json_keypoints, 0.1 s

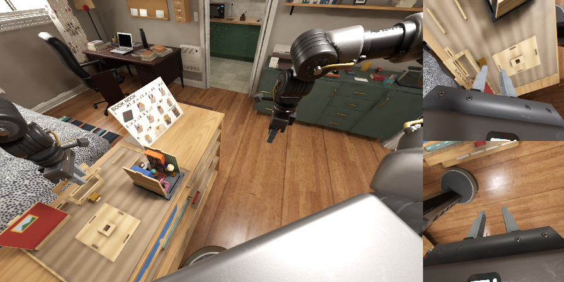R 421 -359 321, 0 0 -100, 76 -65 0, 37. L 517 347 233, 1 0 -100, -98 -19 0, 27. Base. Head -18 48. Camera 125 -24 719, 63 -21 -74, -31 -95 0
{"right": {"points": [420.3, -359.6, 440.9, 399.2, -341.0, 320.8, 442.3, -377.6, 320.9]}, "left": {"points": [516.3, 347.8, 353.4, 493.7, 342.8, 233.3, 540.2, 351.8, 233.5]}, "base": [0.0, 0.0, 0.000], "head": [-0.319, 0.838]}

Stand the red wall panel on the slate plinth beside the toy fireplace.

{"right": {"points": [420.1, -360.0, 440.8, 399.0, -341.5, 320.7, 442.1, -378.1, 320.8]}, "left": {"points": [496.8, 411.9, 353.8, 474.7, 402.6, 233.8, 518.4, 420.9, 233.7]}, "head": [-0.318, 0.838]}
